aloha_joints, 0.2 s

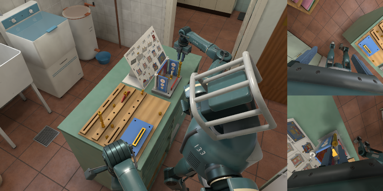R joints 90 130 -86 75 -91 93 -99, 22 -736 203, 0 -1 -100, -70 71 -1, 20. L joints 132 38 -102 102 -55 97 -116, 391 144 400, 0 0 -100, 0 -100 0, 110. Torso joints 436. Base. Camera 331 391 1108, -3 -66 -75, -100 5 -1
[2.309, 0.656, -1.787, 1.789, -0.956, 1.691, -2.033, 1.00, 1.573, 2.272, -1.503, 1.316, -1.591, 1.631, -1.731, 0.18, 0.436, 0.000, 0.000, 0.000]

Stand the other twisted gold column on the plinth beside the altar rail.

[2.307, 0.656, -1.788, 1.791, -0.957, 1.688, -2.032, 1.00, 1.578, 2.272, -1.462, 1.444, -1.592, 1.680, -1.603, 0.18, 0.436, 0.000, 0.000, 0.000]
